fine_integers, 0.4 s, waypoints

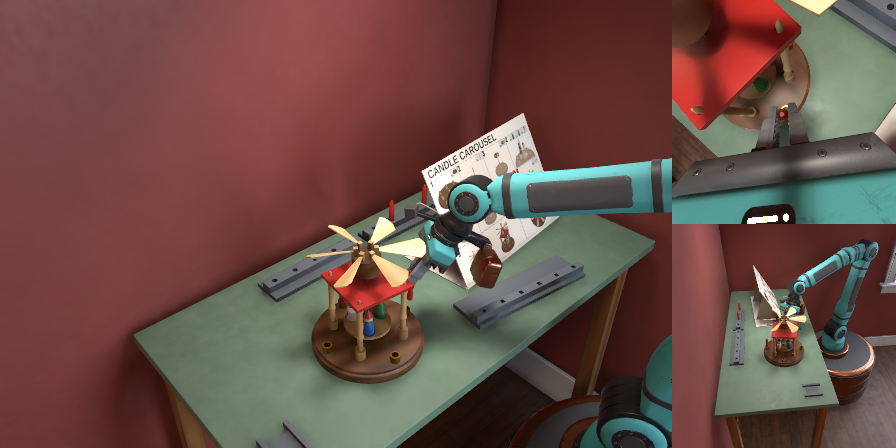R 495 232 127, 36 38 -85, 73 -68 0, 13. Camera -178 1022 961, 63 -55 -56, -68 -74 -4
49532,23250,12664,-26001,-11347,-7312,1294

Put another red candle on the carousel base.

49759,23971,11045,-25947,-11259,-7320,1004
